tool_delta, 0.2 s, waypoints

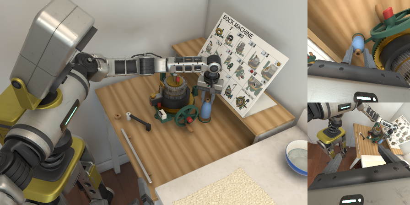R -73 592 307, -13 48 87, 78 -49 39, 110. L 249 932 981, 0 100 -1, -94 0 33, 31. Base. Camera 1061, 0 69 72, 100 0 0

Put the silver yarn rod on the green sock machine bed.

R500500500 L503500474500500499500 B500500500
